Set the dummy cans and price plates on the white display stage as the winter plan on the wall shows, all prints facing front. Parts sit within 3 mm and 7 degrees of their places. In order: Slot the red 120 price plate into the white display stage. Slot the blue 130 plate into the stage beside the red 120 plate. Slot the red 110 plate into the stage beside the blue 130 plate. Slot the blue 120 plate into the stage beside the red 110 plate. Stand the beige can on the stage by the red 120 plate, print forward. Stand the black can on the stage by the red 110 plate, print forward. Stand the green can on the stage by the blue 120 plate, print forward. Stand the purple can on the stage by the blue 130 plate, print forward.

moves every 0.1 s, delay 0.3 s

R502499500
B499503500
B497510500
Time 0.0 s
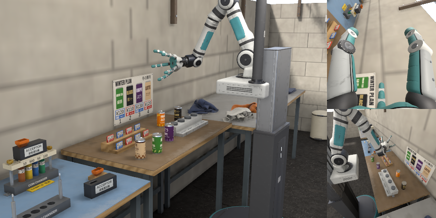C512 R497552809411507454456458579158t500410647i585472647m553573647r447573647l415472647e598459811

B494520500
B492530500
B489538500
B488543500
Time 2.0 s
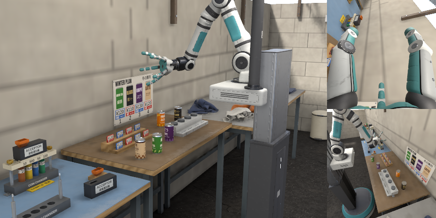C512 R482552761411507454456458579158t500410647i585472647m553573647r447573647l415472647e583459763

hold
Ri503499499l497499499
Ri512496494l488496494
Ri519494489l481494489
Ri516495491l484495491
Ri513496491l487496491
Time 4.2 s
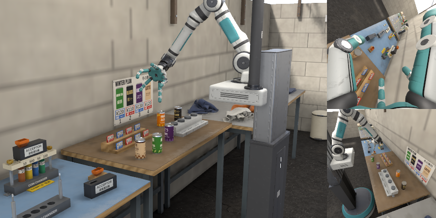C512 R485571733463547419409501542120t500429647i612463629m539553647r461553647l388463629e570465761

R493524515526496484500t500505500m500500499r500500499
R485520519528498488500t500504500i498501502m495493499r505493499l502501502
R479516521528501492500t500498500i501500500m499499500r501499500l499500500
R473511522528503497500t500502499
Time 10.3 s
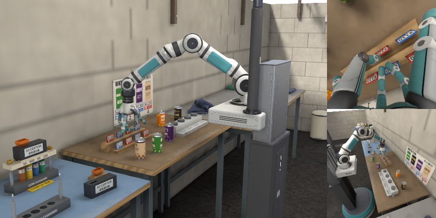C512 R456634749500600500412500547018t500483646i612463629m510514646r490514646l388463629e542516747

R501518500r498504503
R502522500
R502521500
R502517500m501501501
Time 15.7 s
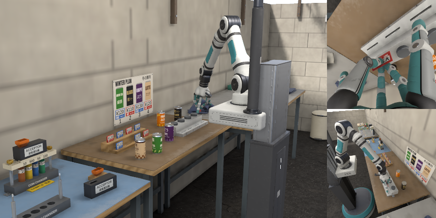C512 R566629864487598517415480548002t500492646i599467640m506507648r494507648l401467640e597494787

R502512500
R501508499
R501504499
hold
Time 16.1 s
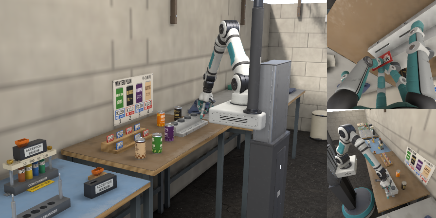C512 R571638870487597519415480548002t500492646i597469642m506508648r494507648l403469642e598499796

hold
hold
hold
R500499498
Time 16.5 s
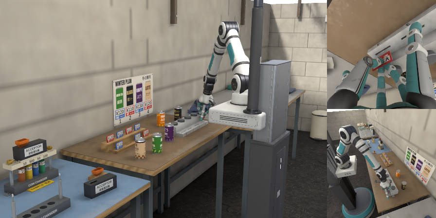C512 R571641870487597519415479549002t500492646i596469643m506508648r494507648l404469643e597500797

R499499498
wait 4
Rm490489491r510490492
hold
hold
R501504496502499502500
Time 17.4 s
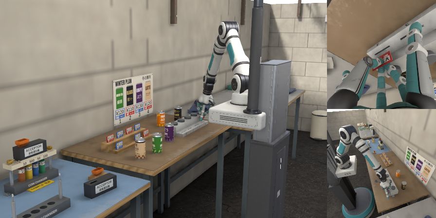C512 R571641870487597519415479549002t500492646i596469643m506508648r494507648l404469643e597500797

R502508494504499503500
R503507495503500502500
R502504498
R501503499
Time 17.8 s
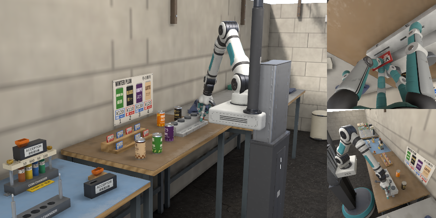C512 R571642869485597521415477547002t500493646i596469643m506508648r494508648l404469643e597500797

R501502499
R502501499
R502501498
R499501498498500498500
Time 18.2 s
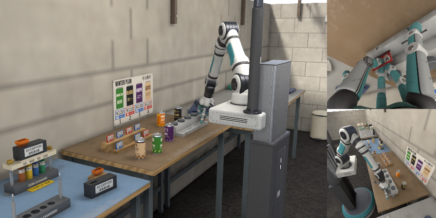C512 R571645868484596522415475547002t500493646i596469643m506508648r494508648l404469643e597501798

R497501499495499496500
R497502502492499495500
R497503504489499494500
R497503505490500494500
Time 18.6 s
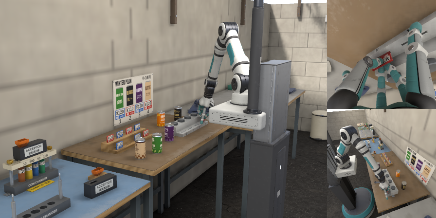C512 R571645868486597520415478547002t500493646i596469643m506508648r494508648l404469643e597501798

R499502504493500495500
R500500501496500497500
hold
hold
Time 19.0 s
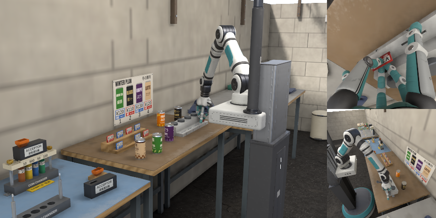C512 R570647870495600506413492549002t500493646i596469643m506508648r494508648l404469643e594506803

R500500499t500510494i503499498m492491493r507492494l497499498
R500501499t500503498i501500499m497497498r502497498l499500499
Rt500499500i501500500m500501500r500501500l499500500
Rm501501500r500501500
R500500500i502499499r500501500l498499499
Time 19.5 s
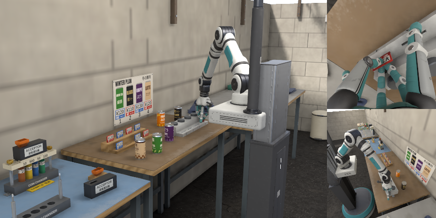C512 R570647870496600504413495549002t500492646i595469643m506508648r494508648l405469643e593507804

R500498500t500500499m501502500r500502500
R500495500t500498499i503499498m502504499r498504499l497499498
R500491499t500493499i507498495m504507499r496507499l493498495
R498484496t500492500i509497493r497505499l491497493
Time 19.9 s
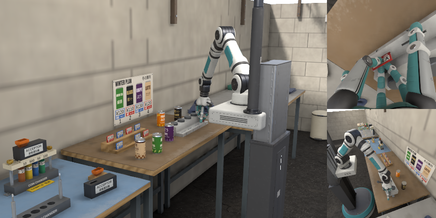C512 R570647870496600504413495549005t500490647i596469643m507508648r493508648l404469643e593507804

R494478492t500495501i513495489m502503500l487495489
R486475486r500501500l489496491
R479473479i509497493l491497493
R471473470
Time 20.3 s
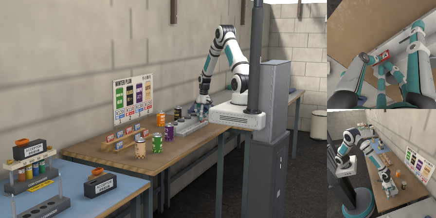C512 R569642869496600504413495549018t500483646i600468640m510514647r490514647l400468640e594505802

R464475464499500500500
R459480460i504499496l496499496
R457484458499499500500i504499496l496499496
R456488456
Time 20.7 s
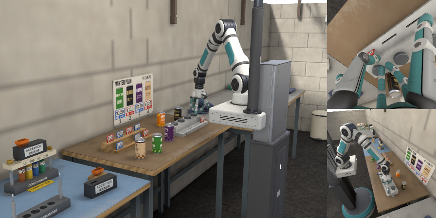C512 R558631858497600504413495549018t500483647i608465634m510514647r490514647l392465633e592498792

R456491456499500500500i502499498
R455495455
R455498455499500500500
R455499456i504499496
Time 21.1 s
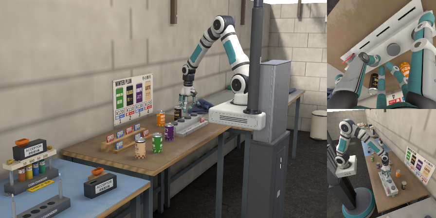C512 R539625840497600504413496548018t500483647i609465633m510514647r490514647l391465633e587493780

R455499456498499500500
R455499456
R455500456499500500500
R455500456499500500500
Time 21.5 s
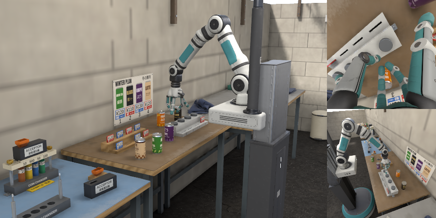C512 R519624820498600503413497549018t500483647i608465633m510514647r490514647l391465633e580492772

R455501456
R455502456
R455504456499500500500
R457506458
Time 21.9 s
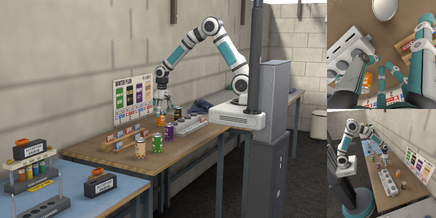C512 R498624800499600502412499548018t500483647i608465633m510514647r490514647l391465633e571495766

R459508460
R465510465499499501500
R472511472
R481511481
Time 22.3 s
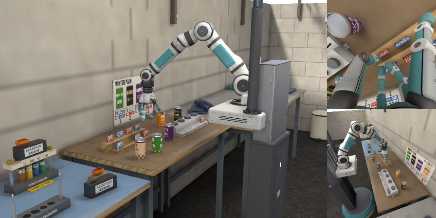C512 R479627781500600501412500548018t500483647i608465633m510514647r490514647l391465633e559501760

R489510489499500500500
R495507495
R500505499
R501502500
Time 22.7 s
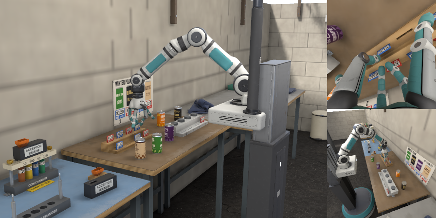C512 R467632769500600501412500548018t500483647i608465633m510514647r490514647l391465633e549509756

hold
hold
hold
hold
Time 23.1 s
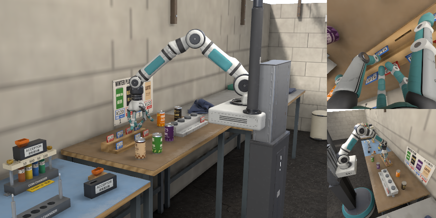C512 R466634769500600500412500548018t500483647i608465633m510514647r490514647l391465633e547511755

hold
R503499501
R503499502
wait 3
R501503500
R501508500
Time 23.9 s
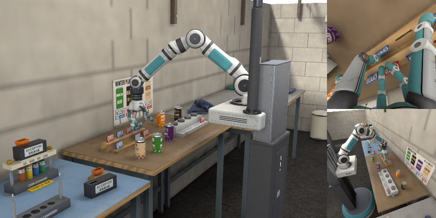C512 R466634769500600500412500548018t500483647i608465633m510514647r490514647l391465633e548511756

R502516501
R502521501
R502522501
R501519501
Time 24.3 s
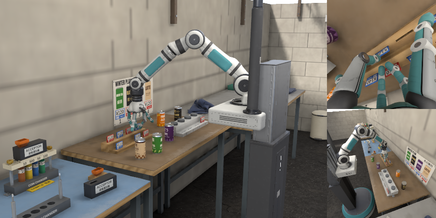C512 R466637769500600500412500548018t500483647i608465633m510514647r490514647l391465633e547512756

R501513501
R502508500
hold
hold
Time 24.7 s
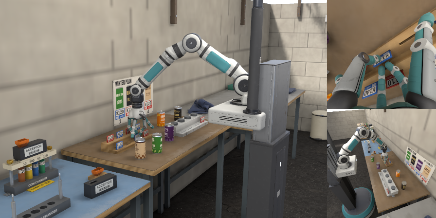C512 R467647769501600500412501548018t500483647i608465633m510514647r490514647l391465633e543516757

hold
Rt500503500m497497500r502497500
Rt500505500m497496500r503495500
Rt500505500m496495500
Rt500505500m496495500r503495500
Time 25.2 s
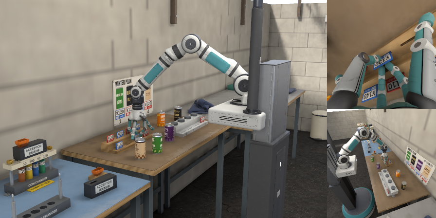C512 R467648769500600500412500548018t500483647i608465633m510514647r490514647l391465633e542518757

Rt500505500m496495500r504495500
Rt500505500m496494501r504495500
Rt500502500m495494501r505494501
Rt500505496m495495495r504495495l497499497
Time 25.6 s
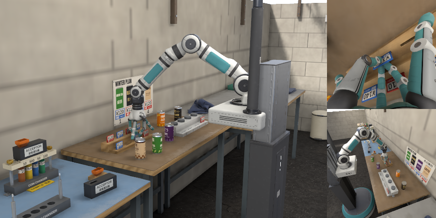C512 R467648769500600500412500548007t500489647i608465633m507509648r493509647l391465633e542518757

Rt500510493i501500499m493491491r507492492l501500500
Rt500514491i497501502m491489488r509490489l504501503
R501497500t500512492i495501504l505502504
R501494500t500512493i495501503m491488491r509489491l504501503
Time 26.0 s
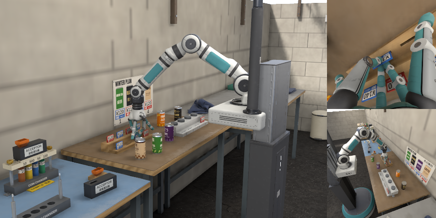C512 R467648769500600500412500548003t500490647i608465633m506507650r493507649l391465633e542517757

R502489501i497501502l502501501
R503483502l501500500
R506476505500500501500
R512470509
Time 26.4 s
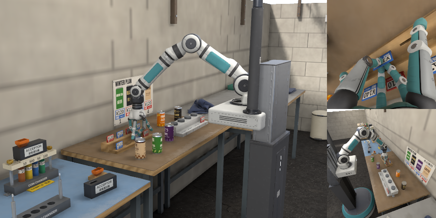C512 R467647769500600500412500548002t500492645i600467640m506507648r494507647l400468640e542517757

R520467515501500501500
R527466522502501501500
R534467528502501501500
R541470533502500501500
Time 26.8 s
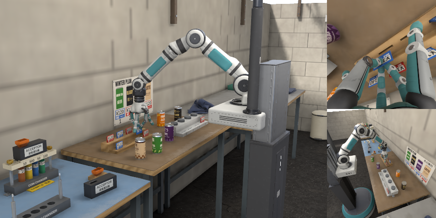C512 R470636772499600500412499548002t500492646i597469642m506507648r494507647l404469643e548511757

R545475537503500501500
R547480538503501501500
R548487539503501501500
R549493540503500502500
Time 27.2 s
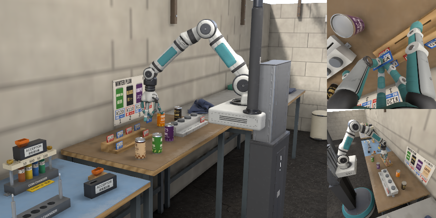C512 R486622785497600504412495548002t500492646i597469642m506507648r494507647l405469643e563498759

R550496541503500502500
R551498542503501501500
R550500541504501501500i503499498m490489491r509489492l496499497
R550502541504501502500
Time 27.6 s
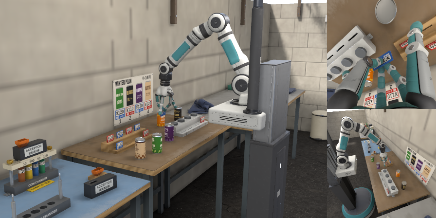C512 R506618803494599508413491548002t500492646i597469642m506507648r494507647l405469643e578490762

R550505541503501502500
R549509540503501501500
R547514539504500501500
R546520538503500501500
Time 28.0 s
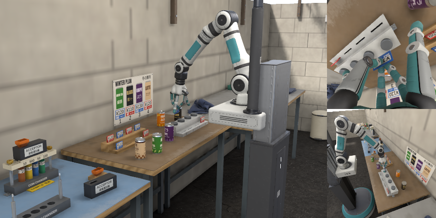C512 R528618821491599512414486549002t500492645i597469642m506508648r494508648l405469643e589487764

R542523535503501501500
R536525529503501501500
R528525522
R520524516502500500500
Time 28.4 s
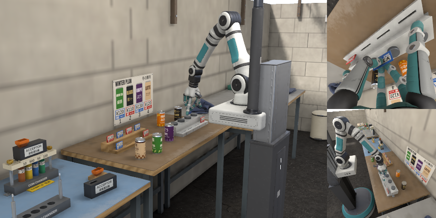C512 R548625838488598516415482549002t500492645i598468642m506508648r494508648l405469643e594488771

R512521510
R505516504
R502511501
R501507500
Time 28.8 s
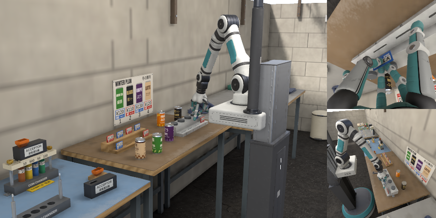C512 R559636848487597519415480548002t500492645i598468642m506508648r494508648l405469643e594492782

hold
R500500499
hold
hold
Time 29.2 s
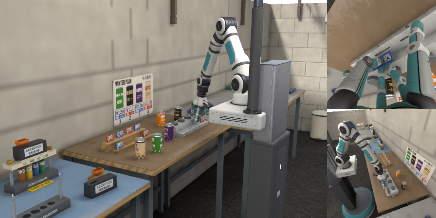C512 R560641848488597519415480549002t500492645i598468642m506508648r494508648l405469643e592495786

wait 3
Rt500512493m490490492
R500500499
hold
R501499499
hold
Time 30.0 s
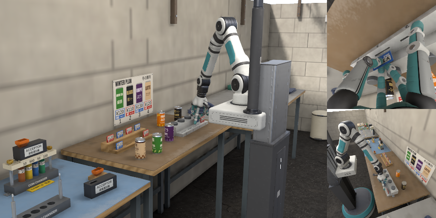C512 R559641848488597519415480548002t500493645i598468642m506508648r494508648l405469643e592495786

hold
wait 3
R502503499503499503500
R503506499506498505500
R504506499
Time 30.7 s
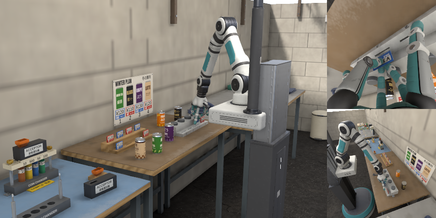C512 R559641848488597519415480548002t500493645i598468642m506508648r494508648l405469643e592495786

R503504500
R501503499
R501503499
R502502499r511489491
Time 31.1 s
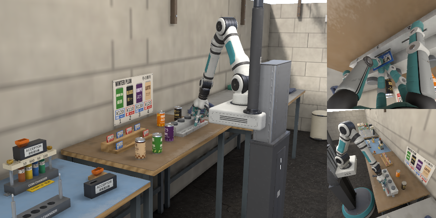C512 R560644848483596524415474546002t500493645i598468642m506508648r494508648l405469643e592495787

R502501498
R499501498498500499500
R498501499496500497500
R498502502492500495500
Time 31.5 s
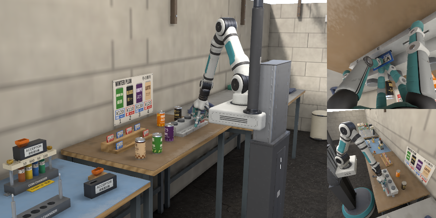C512 R560645848483596524415474546002t500493645i598468642m506508648r494508648l405469643e592496788

R497503505489499494500
R498503505490499494500
R499502504492500495500
R499500502495500497500
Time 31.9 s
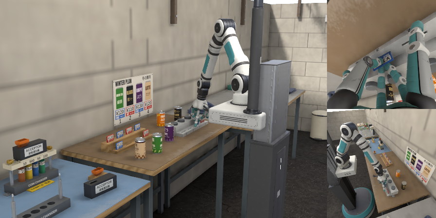C512 R560646848488598515414482548002t500493645i598468642m506508648r494508648l405469643e591497790

hold
hold
hold
R501500500t500507496i501500499m495494496r506494496l497499498
